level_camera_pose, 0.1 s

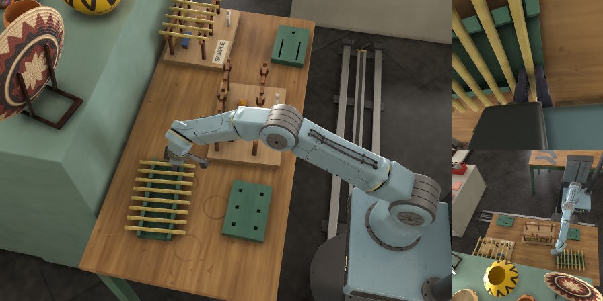R -176 1264 725, -21 98 2, 9 0 100, 11. Base. Camera 1294, 0 85 53, 100 0 0
R456816431479598502509500600011 B500500500

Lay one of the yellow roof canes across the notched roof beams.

R456814431479598502509500600000
